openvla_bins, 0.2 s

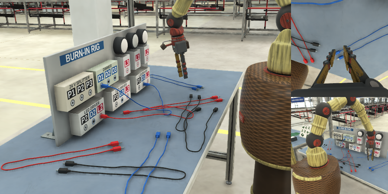R 199 -121 1658, 21 90 38, -20 -35 92, 30. Camera 558, -4 -94 -35

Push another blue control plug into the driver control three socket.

142 128 127 129 178 146 58
